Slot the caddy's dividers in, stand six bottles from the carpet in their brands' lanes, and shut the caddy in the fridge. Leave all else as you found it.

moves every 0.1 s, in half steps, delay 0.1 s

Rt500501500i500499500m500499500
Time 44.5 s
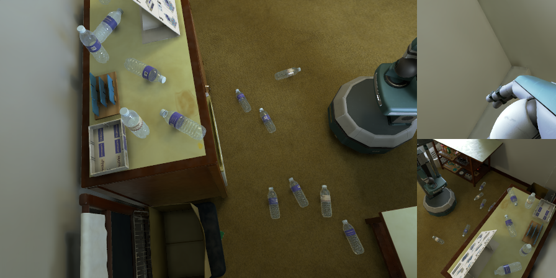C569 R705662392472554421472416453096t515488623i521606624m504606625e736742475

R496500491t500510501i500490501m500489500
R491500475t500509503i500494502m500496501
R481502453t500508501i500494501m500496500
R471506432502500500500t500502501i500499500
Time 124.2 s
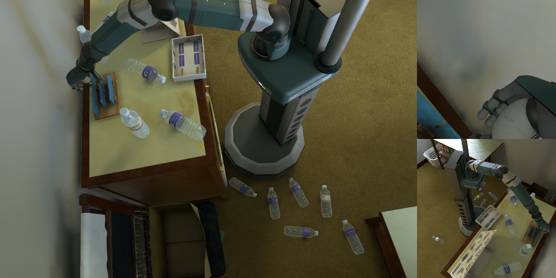C569 R343733405486598514403489478022t515528624i521566625m504565626e457643410

hold
hold
hold
hold
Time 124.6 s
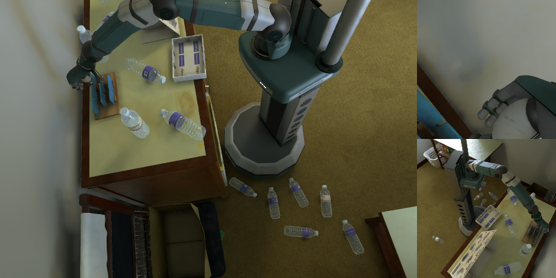C569 R344733405485598514403489478022t515528624i521566625m504565626e457642410

hold
hold
hold
R500508500
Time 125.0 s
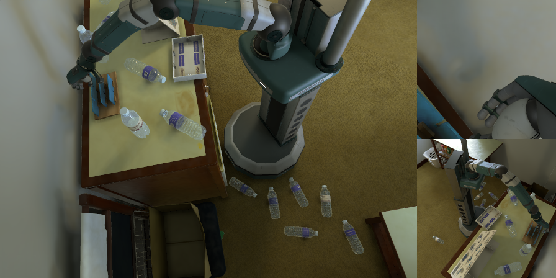C569 R344732405485598514403489478022t515528624i521566625m504565626e457642410

R500516500
R498528500
R498536500
R498540500
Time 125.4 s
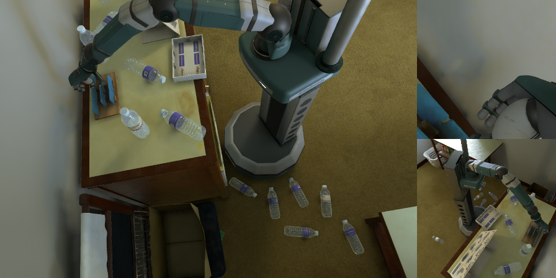C569 R344738405486598514403489478022t515528624i521566625m504565626e456646410

R500538500
R500536500
R500528500
R500520500
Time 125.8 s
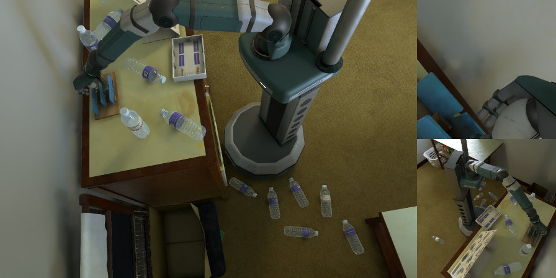C569 R344746405486598514403489478022t515528624i521566625m504565626e454651410

R500512500
hold
R500502500
hold
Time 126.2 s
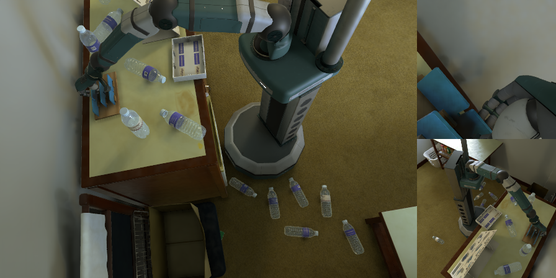C569 R344747405485598514403489478022t515528624i521566625m504565626e454652410

hold
Rt500506500i500497501m500495500
hold
Ri500496500m500494500
Rt500505500i500494500m500494500
Rt500504500i500494500m500494500
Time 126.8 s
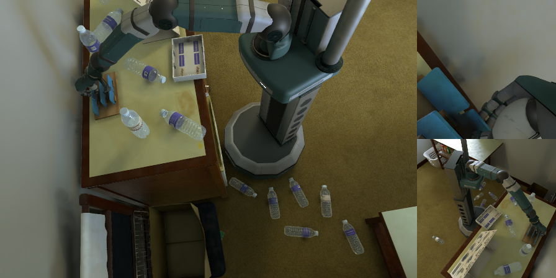C569 R344747405485598514403489478012t516534624i521562626m504560626e454652410

Rt500505500i500494500m500494500
Rt500505500i500493500m500494500
Rt500505500i500493500
Rt500503499i499498499m500498499
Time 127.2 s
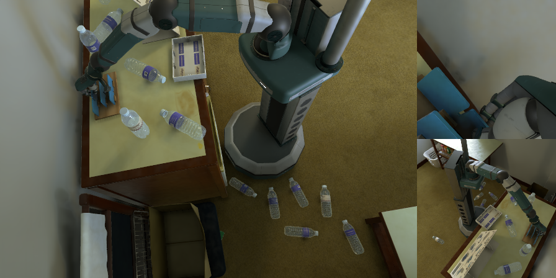C569 R344747405485598514403489478002t516538625i522555626m504554626e454652410

Rt500507497i499497498m500497498
Rt501512495i499495497m500496497
Rt501513495i500494497
Ri500493497m500494497
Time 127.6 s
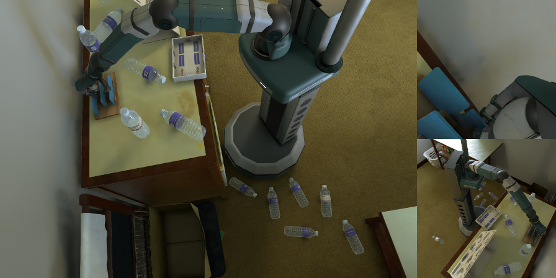C569 R344747405485598514403489478000t515539624i521554625m504554626e454652410

hold
hold
R500494500
R500486500
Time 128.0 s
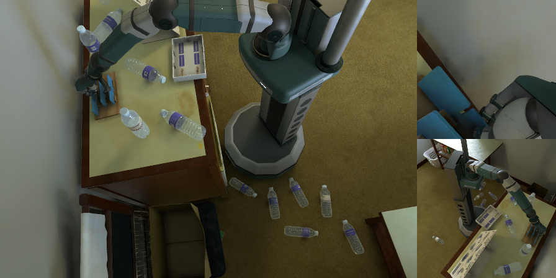C569 R344747405485598514403489478000t515539624i522553625m504553626e454652410

R502472500
R504458502
R514442505500502502500
R529432512
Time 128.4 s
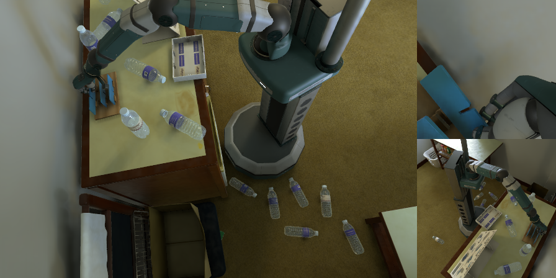C569 R344740406485598514403488478000t516539624i522553625m504553626e456645411

R554428520500502502500
R576434526500504502500
R597450532500506500500
R607470535500506498500
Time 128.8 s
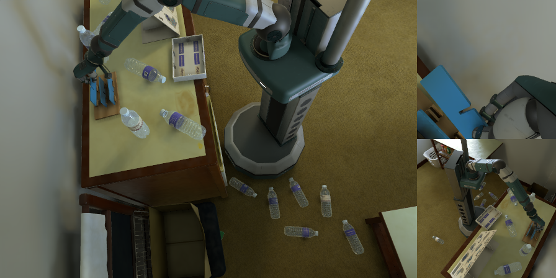C569 R357726410483597515403486480000t516539624i522553625m504553625e467624413

R613486537500506498500
R617496536502506498500
R620502538502506496500
R618506538502506496500
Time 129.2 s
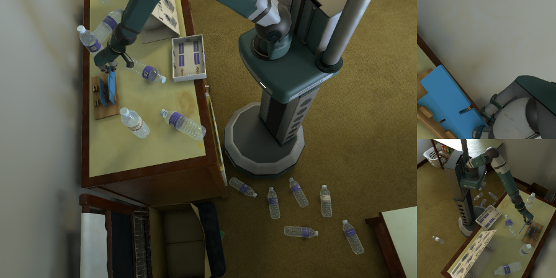C569 R382723418483597516402486484000t516539624i522553625m504553625e481610415

R618508540502508496500
R616512540502508496500
R608512539504508496500
R595512534504508496500
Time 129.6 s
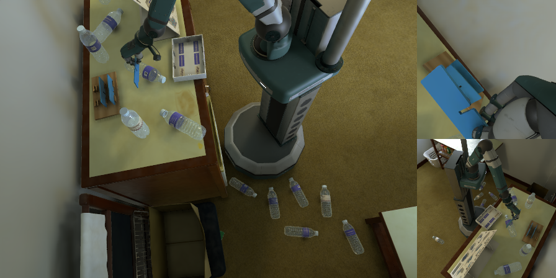C569 R407724426486597518401488489000t516539624i522553625m504553625e493602418

R570510526
R544506518502504498500
R521504512
R506502505
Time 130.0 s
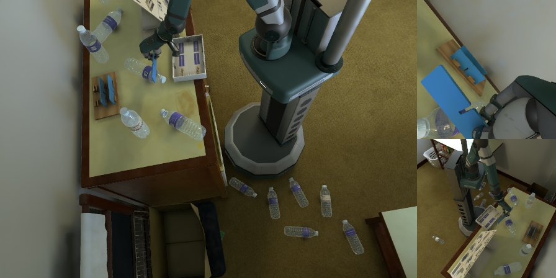C569 R421726430488597520401489493000t516539624i522553625m504553625e497600419

hold
hold
B499500500
B491500500
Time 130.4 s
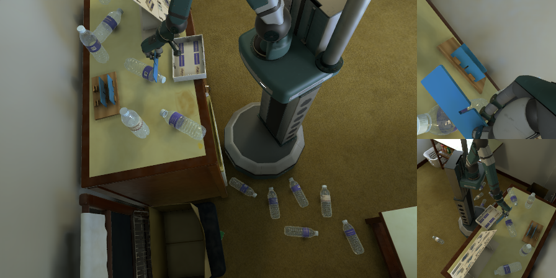C569 R421726431488597520401489493000t516539624i522553625m504553625e497600419

B477500500
B462500500
B451500500
B447500500
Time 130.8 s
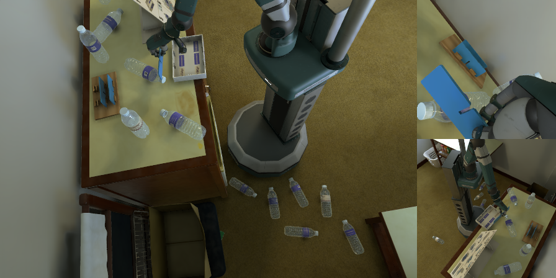C569 R431726436488597520401489493000t516539624i522553625m504553625e510600426

B450500500
B459500500
B472500500
Rt500512496i499494498m501494497 B488500500
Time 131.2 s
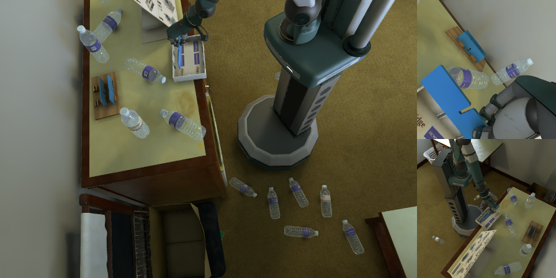C569 R449726446488597520401489493000t516539624i522553625m504553625e526600435

hold
hold
R500508500 B500500500
R504516502502498498500
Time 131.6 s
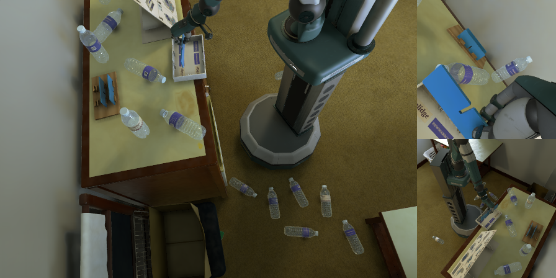C569 R450726447488597520401489493000t516539624i521554625m504553625e526600435

R500530498504494496500
R496540496504494496500
R498544496504494498500
R500542498504494498500
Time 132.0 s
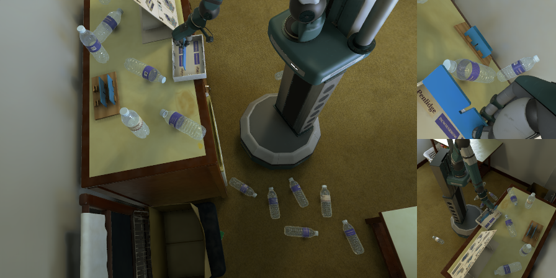C569 R450734446490597522401492489000t516539624i521554625m504553625e519604436

R502534500
R500526498
R500520498
R500518500
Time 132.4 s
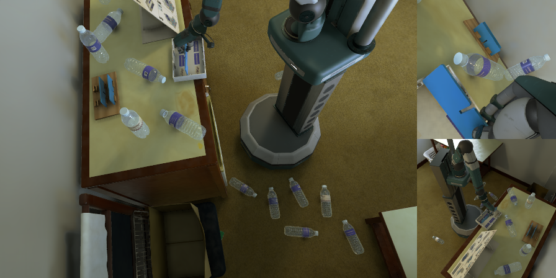C569 R450741446490597523401493487000t516539624i521554625m504553625e513608437

R500518500
R500518500
R500514500
R500510502502498500500
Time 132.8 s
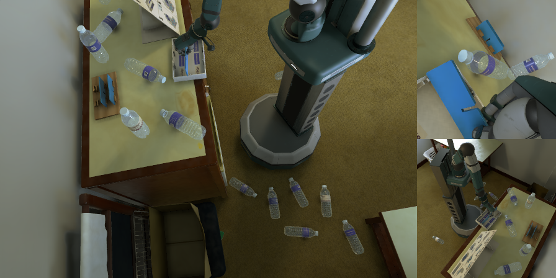C569 R450744446490597523401493487000t516539624i521554625m504553626e510611437

hold
R502504502500500498500
hold
hold
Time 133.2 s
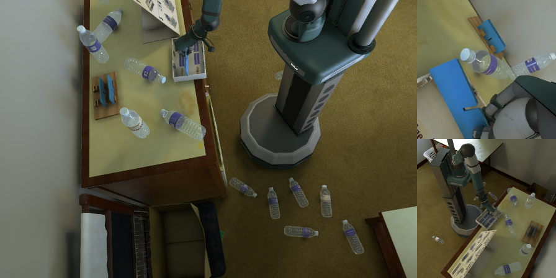C569 R450745446491597523401494487000t515539624i521554625m504553625e510611438

R498496498
R496490498
R496478498
R498466500
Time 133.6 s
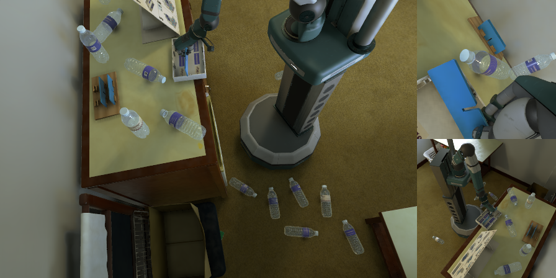C569 R449744446491597523401494486000t515539624i521554625m504553625e512609437

R500458500
R500454500
R500456500
R500462500
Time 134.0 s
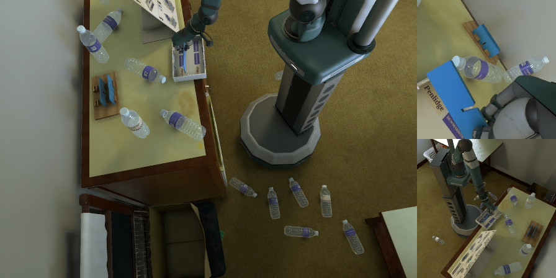C569 R449734446491597523401494486000t515539624i521554625m504553625e520604436

R500474500
R500484500
R498492500
hold
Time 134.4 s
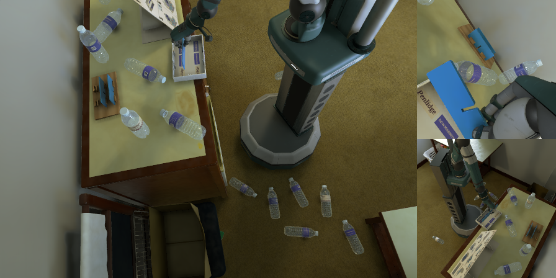C569 R449729446491597523401494486000t515539624i521554625m504553625e523601435

hold
hold
R498508500
R498518500502498500500
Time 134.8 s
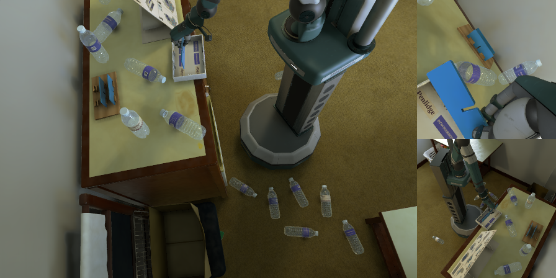C569 R449730446491597523401494486000t515539624i521554625m504553625e523602435

R500528502504496500500
R504534506506496501500
R506534505504496502500
R506532505504498500500
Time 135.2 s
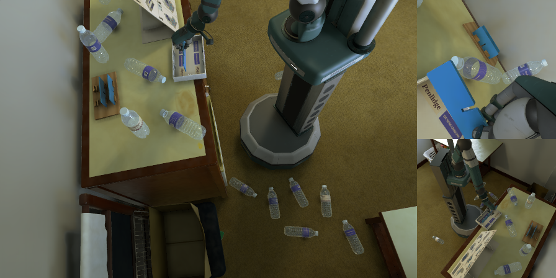C569 R450737447490596526402494483000t515539624i521554625m504553625e517606436

R504526504502498500500
R502520500
R502518500
R500518500
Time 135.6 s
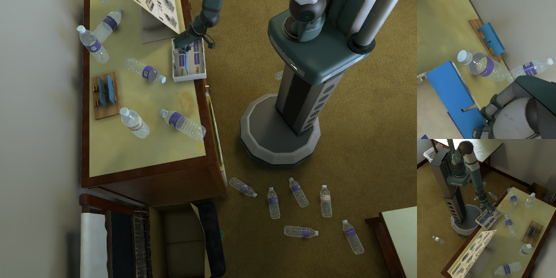C569 R450741447489596527402494482000t515539624i521554625m504552625e513609437

R502520500
R500524500
R500522500
R502518500
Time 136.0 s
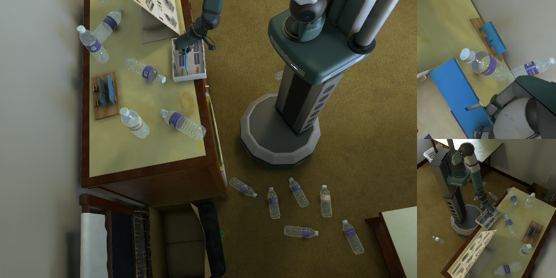C569 R450744447489596527402494482000t514539624i521554625m504552625e510610438

hold
hold
hold
R498498498
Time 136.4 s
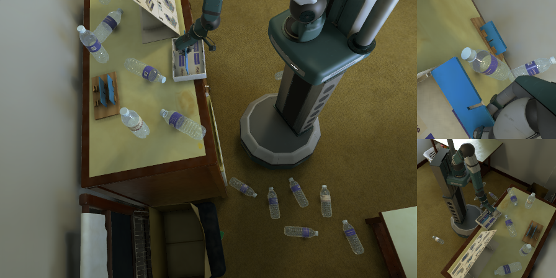C569 R450744447489596527402494482000t514539624i521554625m504552625e510611438

R496486498
R496472498
R500464498
R502468498
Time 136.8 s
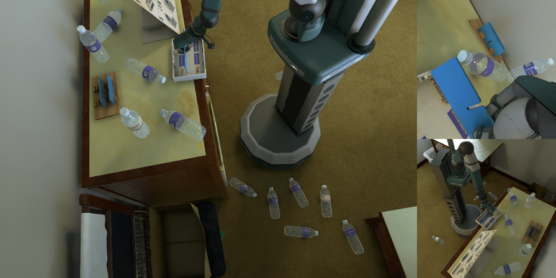C569 R450739447490596526402494482000t514539624i521554625m504553625e515607437

R498478500
R498490500
hold
hold
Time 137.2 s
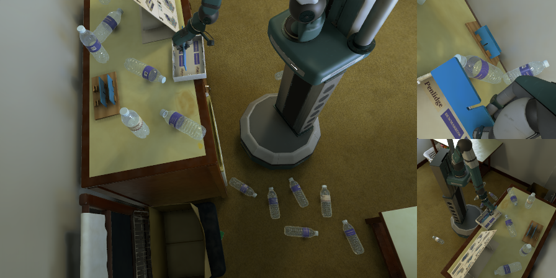C569 R449736447490596526402494482000t514539624i521554625m504553625e517605436

R500510500
R498520500
R500526500500498498500
R506532501
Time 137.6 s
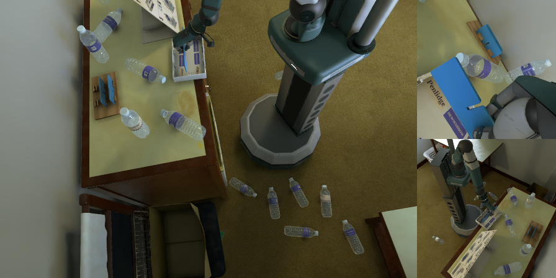C569 R449740447490596526402495482000t514539624i521554625m504553625e514608437

R506528501
R502522500500500500500
R500520500
R502520500
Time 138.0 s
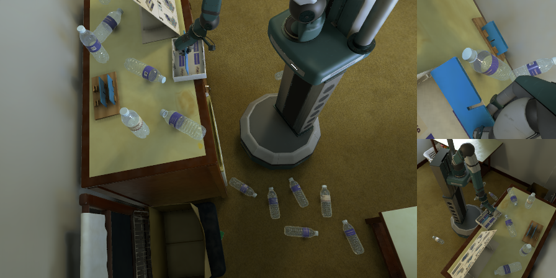C569 R450744447490596527402495482000t514539624i521554625m504552625e510611438

R502522500t503512496
R500520500
hold
hold
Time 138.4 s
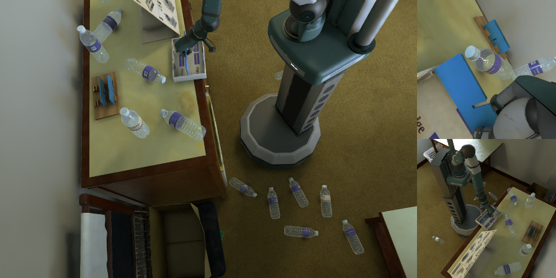C569 R450746447490596527402495482000t515539624i521554625m504552625e508612438

hold
R498498498
R496488498
R496476498
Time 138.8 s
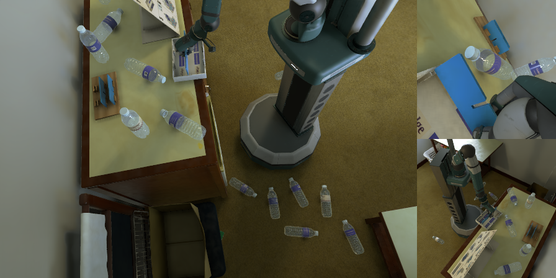C569 R450746447490596527402495482000t515539624i521554626m504552625e509611438

R498468498
R500472500
R500480500
hold
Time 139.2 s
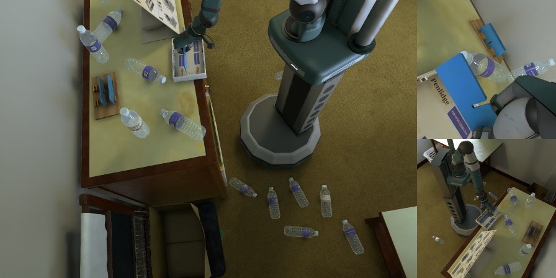C569 R449740447490596527402495482000t515539624i521554626m504552625e514608437

hold
hold
R500508500
R500516500500498500500
